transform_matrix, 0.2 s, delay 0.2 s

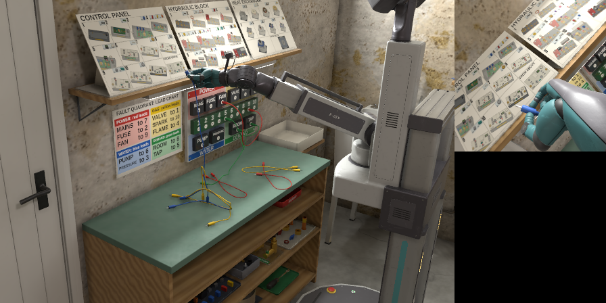R 652 426 599, 65 75 -10, 75 -66 -7, 0, tips 17 36 104, 19 58 105, 7 32 70, -8 29 64, -17 31 57. Base. Camera -435 1900 1027, 48 -79 -37, -85 -53 2
matrix: 0.119 0.750 0.650 0.652 0.034 -0.658 0.753 0.426 0.992 -0.068 -0.104 0.599; gripper: 0.000; thumb: 0.017 0.036 0.104; index: 0.019 0.058 0.105; middle: 0.007 0.032 0.070; ring: -0.008 0.029 0.064; little: -0.017 0.031 0.057
base: 0.000 0.000 0.000

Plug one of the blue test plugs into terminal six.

matrix: 0.064 0.609 0.791 0.654 0.023 -0.793 0.609 0.427 0.998 -0.021 -0.065 0.685; thumb: 0.018 0.042 0.101; index: 0.020 0.051 0.100; little: -0.016 0.031 0.058
